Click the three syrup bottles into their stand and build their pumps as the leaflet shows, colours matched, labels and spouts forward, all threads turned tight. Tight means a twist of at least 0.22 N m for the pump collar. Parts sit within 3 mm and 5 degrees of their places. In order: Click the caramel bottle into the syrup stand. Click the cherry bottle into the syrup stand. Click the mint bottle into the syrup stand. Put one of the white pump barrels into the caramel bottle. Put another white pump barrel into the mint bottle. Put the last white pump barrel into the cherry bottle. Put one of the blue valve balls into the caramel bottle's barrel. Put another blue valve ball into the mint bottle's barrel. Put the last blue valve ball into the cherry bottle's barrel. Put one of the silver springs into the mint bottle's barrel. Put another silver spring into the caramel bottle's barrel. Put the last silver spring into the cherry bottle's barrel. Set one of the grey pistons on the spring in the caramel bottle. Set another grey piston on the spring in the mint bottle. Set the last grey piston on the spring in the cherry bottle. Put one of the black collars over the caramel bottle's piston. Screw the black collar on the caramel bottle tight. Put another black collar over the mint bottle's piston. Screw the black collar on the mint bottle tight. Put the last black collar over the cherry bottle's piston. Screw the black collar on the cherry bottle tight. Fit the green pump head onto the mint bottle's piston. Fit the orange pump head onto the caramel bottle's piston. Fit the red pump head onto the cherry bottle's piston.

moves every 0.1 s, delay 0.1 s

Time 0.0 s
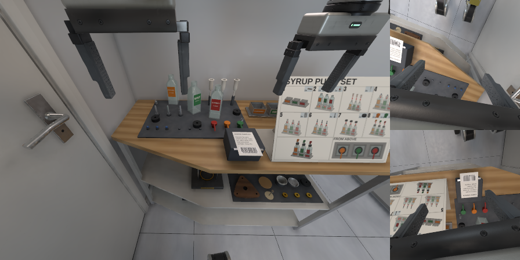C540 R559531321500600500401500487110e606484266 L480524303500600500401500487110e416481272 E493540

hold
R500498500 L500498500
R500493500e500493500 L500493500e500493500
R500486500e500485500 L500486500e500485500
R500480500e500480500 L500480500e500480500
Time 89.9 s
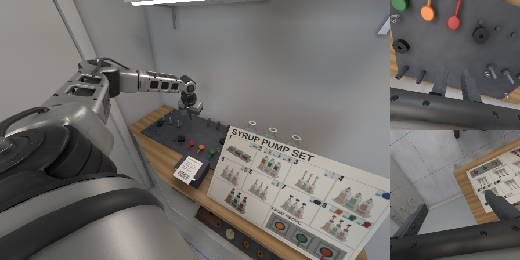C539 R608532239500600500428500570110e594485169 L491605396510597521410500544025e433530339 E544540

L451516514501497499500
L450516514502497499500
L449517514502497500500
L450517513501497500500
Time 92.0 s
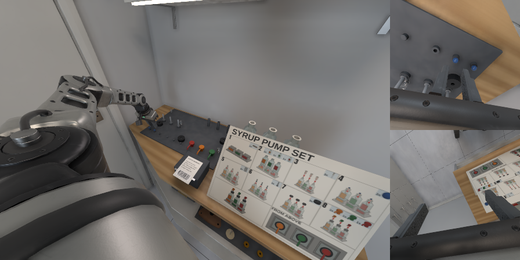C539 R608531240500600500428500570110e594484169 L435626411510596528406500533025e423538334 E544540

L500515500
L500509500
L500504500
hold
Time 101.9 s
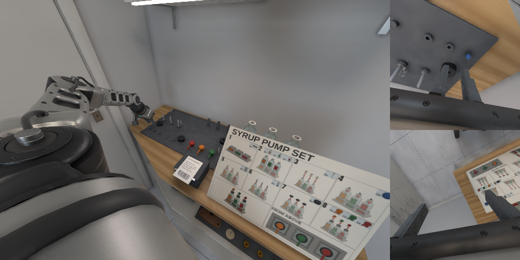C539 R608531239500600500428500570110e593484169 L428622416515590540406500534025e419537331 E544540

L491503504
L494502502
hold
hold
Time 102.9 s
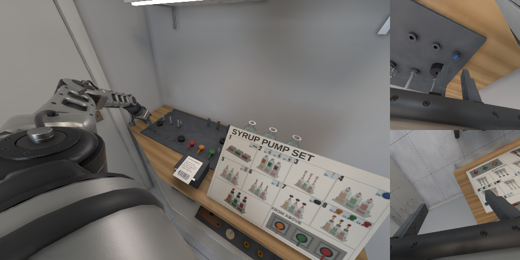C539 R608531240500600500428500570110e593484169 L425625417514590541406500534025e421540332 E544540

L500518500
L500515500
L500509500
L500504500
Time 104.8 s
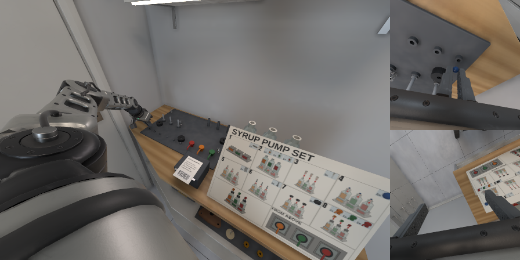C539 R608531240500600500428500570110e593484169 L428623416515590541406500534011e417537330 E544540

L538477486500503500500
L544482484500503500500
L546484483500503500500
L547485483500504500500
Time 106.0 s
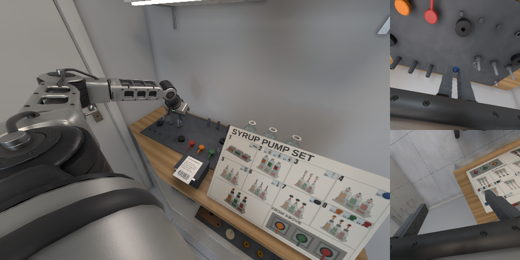C539 R608531240500600500428500570110e593484169 L485600395520590538412500548011e418534331 E544540

L548485482500504500500
L548486481499503500500
L547485482500503500500
L547485483500504499500
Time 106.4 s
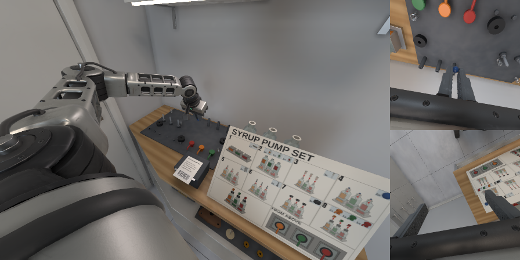C539 R608531239500600500428500570110e593484169 L509593386523590537415500553011e433531339 E544540

L547485483500504499500e533492511
L548486482500504500500e537489510
L548487482500503500500
L548489482500503500500
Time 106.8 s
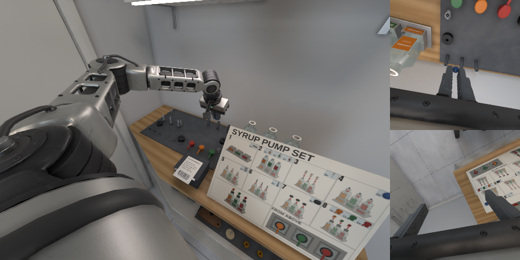C539 R608531239500600500428500570110e593484169 L531586378525590536418500558011e449527344 E544540

L547492482500504500500
L548495481500504500500
L549498481500504500500
L549500481500504500500e546498495
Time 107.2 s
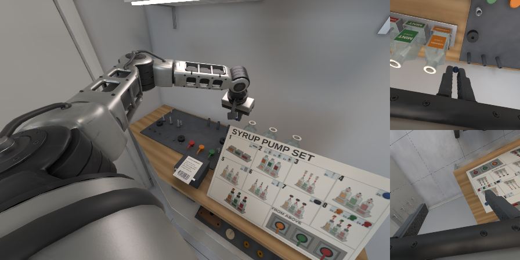C539 R608531240500600500428500570110e593484169 L552583370527590534422500562011e469526344 E544540

L549501482500504499500e546498492
L549501482500504499500e546502489
L549502481500504500500e547505485
L549502481500503500500e546505481
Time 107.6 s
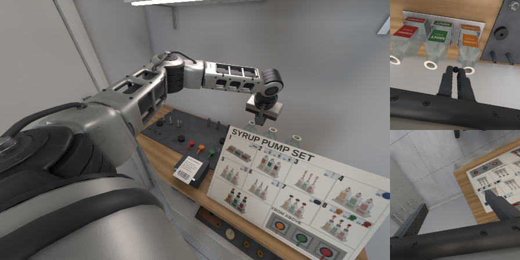C539 R608531240500600500428500570110e593484169 L572583363529590532425500566011e484526341 E544540

Re502502500 L549501481500503499500e546504476
L548501482501504499500
L545502483501504500500
L533501488
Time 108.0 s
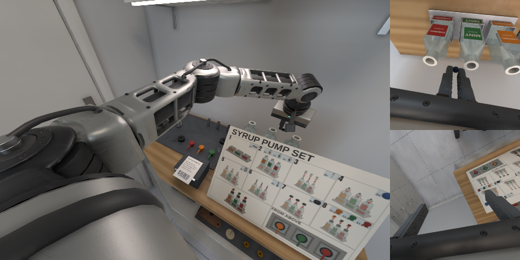C539 R608532239500600500428500570110e594485169 L593584355530590531428500570011e505529331 E544540

L519500493500502499500
L510500498
L506500499
L503500499
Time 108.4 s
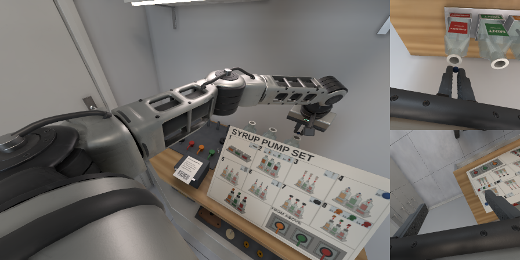C539 R608531239500600500428500570110e594485169 L604585351531590530431500572011e516531321 E544540

hold
hold
L500502501
L500505500
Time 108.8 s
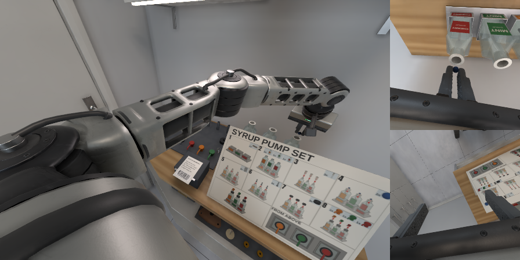C539 R608531239500600500428500570110e594485169 L604585350532590530431501572011e516531321 E544540

L501508500
L500510500
L500509500
L501505500
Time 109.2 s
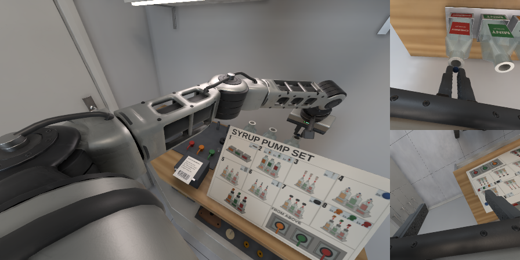C539 R608531239500600500428500570110e594485169 L605588350532590530431501572011e516533321 E544540

L501502500
L500501500500500500514
hold
hold
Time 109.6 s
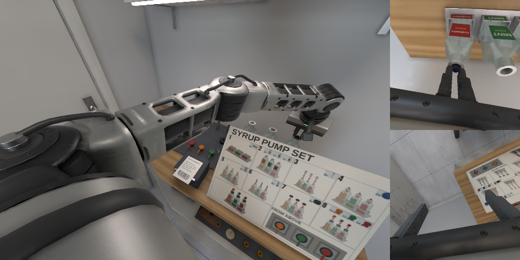C539 R608531239500600500428500570110e594485169 L605589351532590530431500572025e517534321 E544540

hold
hold
hold
L499492500
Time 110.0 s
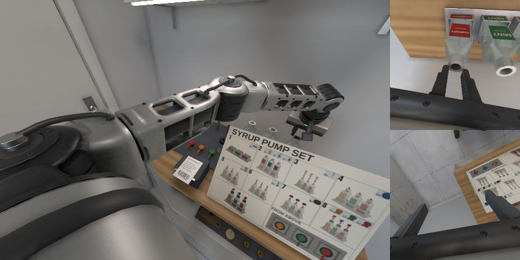C539 R608531239500600500428500570110e594485169 L605589351532590530431500572025e517534321 E544540

L496484501500501501500
L488480503500503501500
L478482506499505501508e475484523
L466490509499508501500
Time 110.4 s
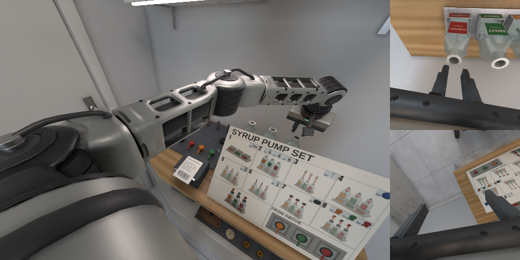C539 R608532240500600500428500570110e594485169 L601583351532590529433500574025e510528327 E544540

L457501511498510502500
L452508512497511503500
L450512512498512503500
L449513512498512503500
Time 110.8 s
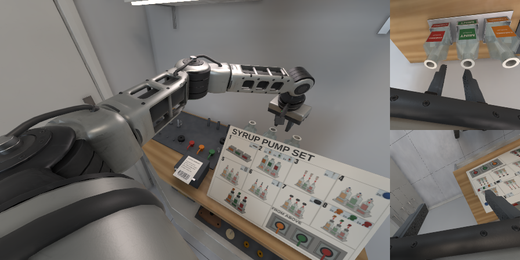C539 R608531239500600500428500570110e594485169 L582583356533592522445500584033e489528340 E544540

L449514513498512503500e452504515
L451516513498511503500
L453520512499511503500
L456525511499511503500
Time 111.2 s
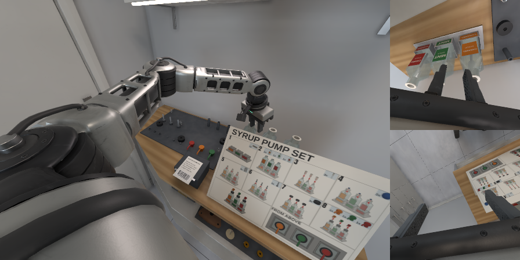C539 R608532240500600500428500570110e594485169 L562589361533593515459500591033e473530344 E544540

L459530510499510503500
L463536509499508503500
L468540508499507502500
L473543507499506502500e486513498
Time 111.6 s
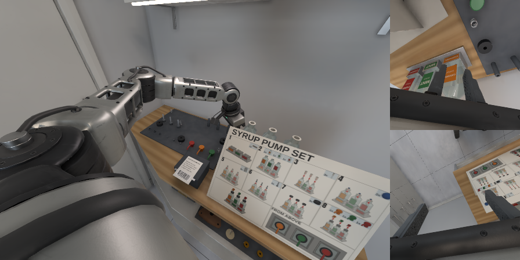C539 R608532239500600500428500570110e594485169 L542604366530595508474500597033e456538344 E544540

L477542507500505502500e491512498
L485531505500503501500e494510498
L491519502500502500500e497506499
L495510501
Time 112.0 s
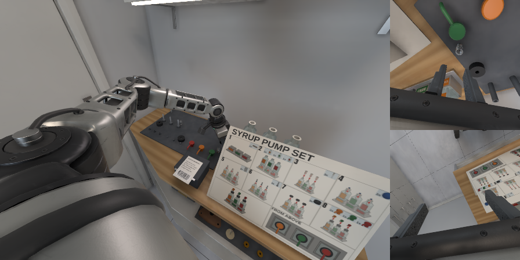C539 R608531239500600500428500570110e594485169 L534619368529595506481500598033e454542344 E544540

L498506500
L500503500
L500501500
hold
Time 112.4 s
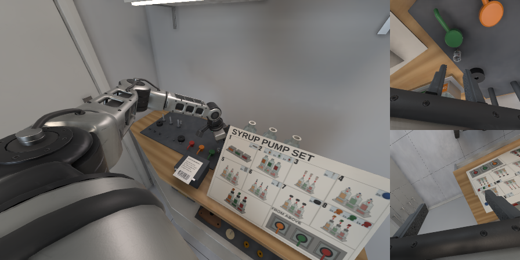C539 R608531239500600500428500570110e594485169 L533622369529595506481500598033e453543344 E544540

hold
L499504500
L498509500
L497515499
L497519499
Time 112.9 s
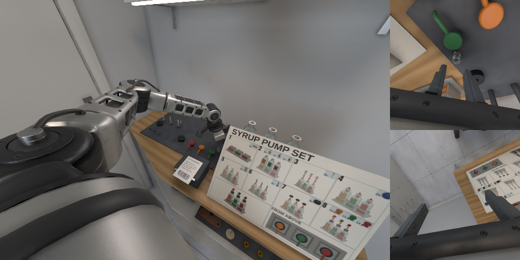C539 R608531239500600500428500570110e594485169 L532625368529595506481500598033e453544343 E544540

L498515500
L500509500
hold
L500501500
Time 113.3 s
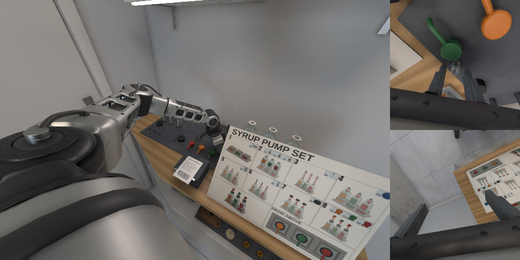C539 R608531239500600500428500570110e594485169 L531630368529595506482500598033e454546343 E544540

L500500501500500500479
hold
L500500500
hold
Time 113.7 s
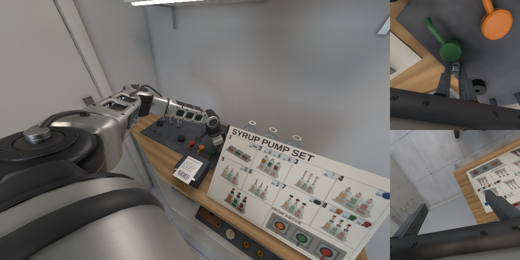C539 R608531239500600500428500570110e594485169 L531630368529595506482500598016e454546343 E544540

hold
L500500500500500500494
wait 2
L500492500
L501481499
L506469499500498500500
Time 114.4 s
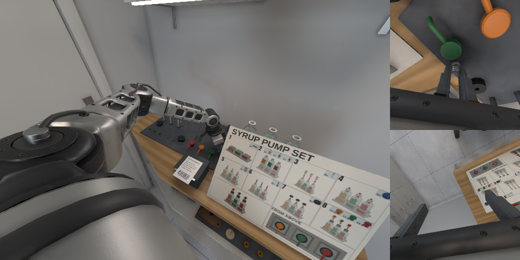C539 R608531239500600500428500570110e594485169 L531628368529595506482500598015e454546343 E544540

L511460499500495500500
L518457498500492501500e508481503
L525458498500490501500e516480503
L530460497499489500500
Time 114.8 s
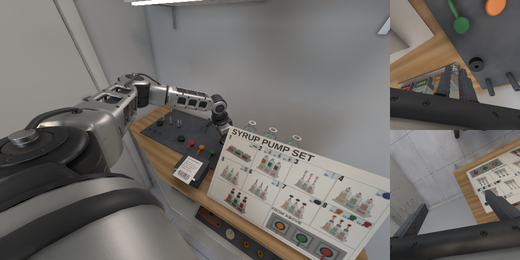C539 R608531239500600500428500570110e594485169 L539608368528596509470499596015e457537345 E544540

L532462497499487500500
L534466497500486500500
L536470497501485500500
L538475497501484500500
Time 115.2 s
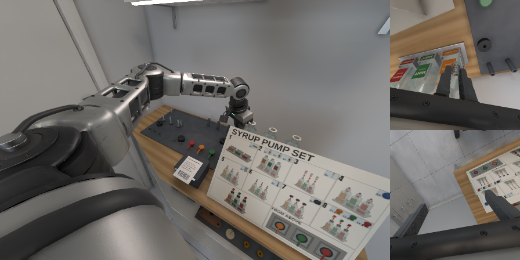C539 R608531239500600500428500570110e594485169 L554593366526596515451500587015e470532344 E544540

L540480496500484500500
L541485495500484499500
L542489496500483499500e547492483
L541493496501483500500
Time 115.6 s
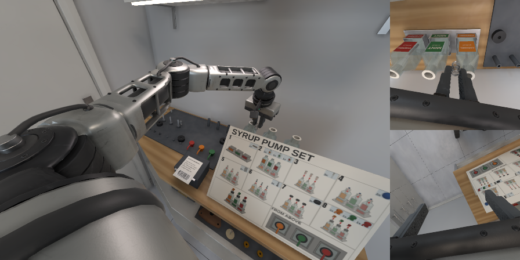C539 R608531239500600500428500570110e594484169 L570586365522596519433500574015e485529341 E544540

L538495496501484500500
L527498497500489500500
L515500499500494500500
L507501500501497499500
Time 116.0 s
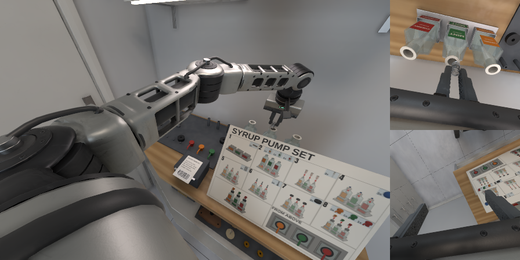C539 R608530240500600500428500570110e593484169 L585583363517596524419500558015e506528330 E544540

L504501500
L502501500500499500500
L500500500
hold
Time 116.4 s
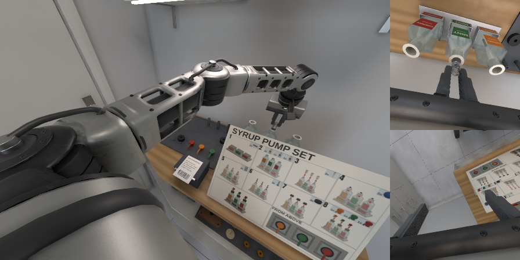C539 R608531240500600500428500570110e593484169 L586584363517595525417500556015e508528329 E544540

hold
L500500500
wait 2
L500502500
L500504500
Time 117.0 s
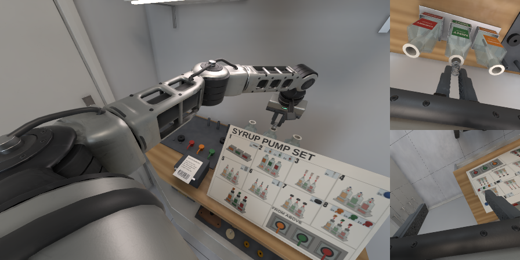C539 R608530239500600500428500570110e593484169 L586584363517595525417500556015e508528329 E544540

L500508500
L500510500
L500509500
L500507500
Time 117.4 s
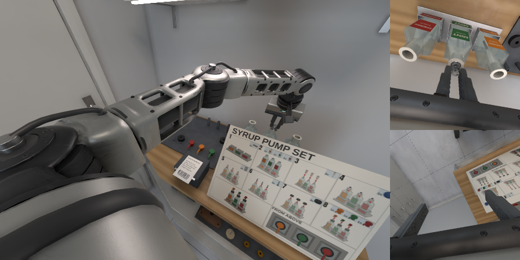C539 R608530239500600500428500570110e593484169 L586588363517595525417500556015e508530329 E544540

hold
hold
hold
L500500500500500500511
hold
